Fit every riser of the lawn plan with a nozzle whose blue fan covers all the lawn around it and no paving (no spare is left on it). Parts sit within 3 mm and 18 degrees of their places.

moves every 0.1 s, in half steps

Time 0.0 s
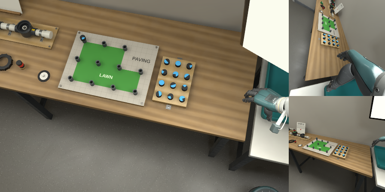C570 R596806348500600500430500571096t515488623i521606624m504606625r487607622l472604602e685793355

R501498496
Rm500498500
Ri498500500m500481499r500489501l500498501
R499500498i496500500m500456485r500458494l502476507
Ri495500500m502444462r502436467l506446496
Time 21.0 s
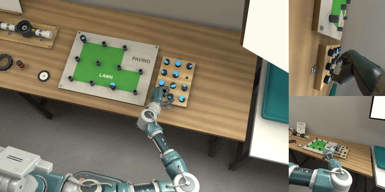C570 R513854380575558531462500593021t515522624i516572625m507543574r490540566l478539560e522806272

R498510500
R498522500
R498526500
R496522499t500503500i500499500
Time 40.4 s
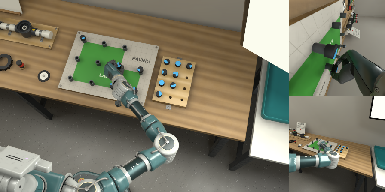C570 R451856420530558576407500537012t515527624i515565625m506544563r490543556l479541551e505812310

Rt500506499i501493499
R496498499t500499500i499500500m501500500
R496496499t500499500i500501500m500499500
Rt500498500i500502500
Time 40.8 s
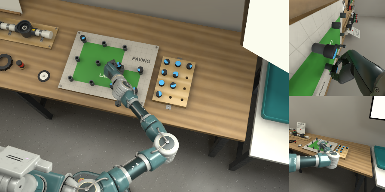C570 R451855420530558576407500537015t515525624i515566626m507544563r490543556l479541551e505812310

Rt500498500i500502500
Rt500497500i500503500
R499492498t500496500i500505500m500500504r500499502l500498502
R499478498t500498500m500500506r500498506l500498505
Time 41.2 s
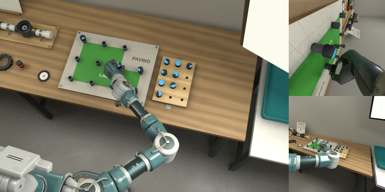C570 R451854420530558576407500537020t515522624i515571626m506544565r490542557l479540552e505812310

R505466495502502500500t500499500m500500507r500499505
R517462490502504500500m500500506r500499503
R538466481500508500500m500500502r500500502l500500502
R557474471500510500500m500500502r500500502
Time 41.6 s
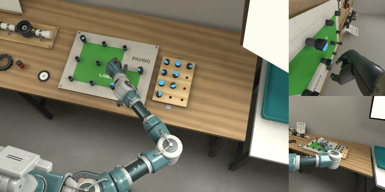C570 R457847418533557575409500541021t515522624i515573626m506544571r490541562l478539557e508808307

R575484466500514500500m500500502r500500502l500500502
R587494460500516500500r500500502
R589498459500516500500m500500502r500500502l501500502
R592500458500516498500
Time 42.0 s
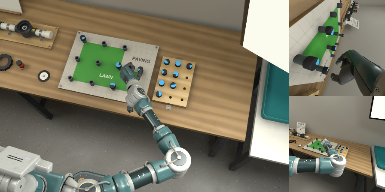C570 R473846410540557571413499549021t515522624i515573626m506544573r490541564l478539559e515806295

R592502458500516498500r500499501
R593510458500518500500r500499501
R587516460500516500500
R575524464500514500500
